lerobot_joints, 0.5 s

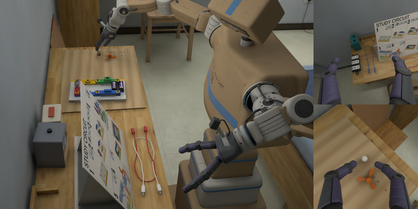R joints 104 58 -122 52 -53 -2 -137, 503 -680 64, 35 -35 -87, -71 -71 1, 44, tips 0 -30 146, 0 30 146. L joints 68 128 -28 144 -50 13 -146, 324 442 327, 81 -4 -58, -14 -98 -13, 126, tips 0 75 146, 0 -74 147. Torso joints 398. Base. Camera 532 1070 1016, -15 -78 -60, -99 15 5
{"right_j1.pos": 104.4, "right_j2.pos": 57.8, "right_j3.pos": -122.2, "right_j4.pos": 52.1, "right_j5.pos": -53.1, "right_j6.pos": -1.8, "right_j7.pos": -136.9, "right_grip.pos": 35, "right_thumb_x.pos": 0.0, "right_thumb_y.pos": -30.4, "right_thumb_z.pos": 146.2, "right_index_x.pos": 0.0, "right_index_y.pos": 29.8, "right_index_z.pos": 146.3, "left_j1.pos": 68.3, "left_j2.pos": 127.9, "left_j3.pos": -28.2, "left_j4.pos": 144.0, "left_j5.pos": -50.0, "left_j6.pos": 12.9, "left_j7.pos": -145.6, "left_grip.pos": 100, "left_thumb_x.pos": 0.0, "left_thumb_y.pos": 74.6, "left_thumb_z.pos": 146.0, "left_index_x.pos": 0.0, "left_index_y.pos": -74.1, "left_index_z.pos": 146.5, "t1.pos": 398.1, "forward.pos": 0.0, "left.pos": 0.0, "turn_left.pos": 0.0}

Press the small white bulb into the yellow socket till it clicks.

{"right_j1.pos": 104.6, "right_j2.pos": 58.3, "right_j3.pos": -121.9, "right_j4.pos": 53.3, "right_j5.pos": -52.9, "right_j6.pos": -2.2, "right_j7.pos": -136.5, "right_grip.pos": 34, "right_thumb_x.pos": 0.0, "right_thumb_y.pos": -30.4, "right_thumb_z.pos": 146.2, "right_index_x.pos": 0.0, "right_index_y.pos": 29.7, "right_index_z.pos": 146.2, "left_j1.pos": 68.4, "left_j2.pos": 128.0, "left_j3.pos": -28.1, "left_j4.pos": 144.1, "left_j5.pos": -50.0, "left_j6.pos": 12.9, "left_j7.pos": -145.6, "left_grip.pos": 100, "left_thumb_x.pos": 0.0, "left_thumb_y.pos": 74.6, "left_thumb_z.pos": 146.0, "left_index_x.pos": 0.0, "left_index_y.pos": -74.1, "left_index_z.pos": 146.5, "t1.pos": 398.1, "forward.pos": 0.0, "left.pos": 0.2, "turn_left.pos": 0.0}
